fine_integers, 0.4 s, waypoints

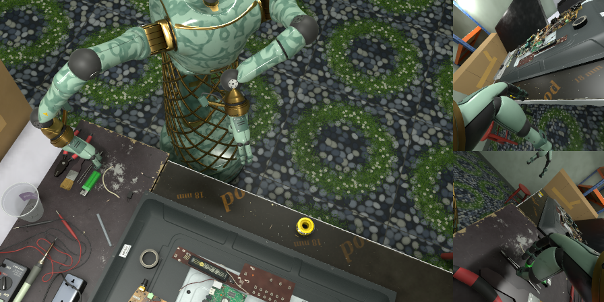R 244 -442 31, 0 0 -100, 79 62 0, 15, tips 13 25 105, 18 53 106, 3 53 105. L 394 -59 120, 0 0 -100, -100 0 0, 81, tips 13 10 103, 18 -89 104, 3 -89 105. Camera 880 -353 1244, -39 21 -90, 39 92 5
24411,-44217,3055,-13710,-28260,-82,1520,1274,2543,10459,1789,5307,10563,320,5339,10519,39440,-5918,11956,-22219,22205,46,8060,1268,1029,10332,1784,-8900,10427,347,-8949,10526

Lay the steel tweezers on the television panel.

24449,-44199,1157,-13737,-28309,-6,1531,1273,2515,10464,1709,5327,10538,367,5366,10530,39452,-5904,11946,-22218,22208,57,8060,1268,1029,10332,1784,-8900,10427,347,-8949,10526
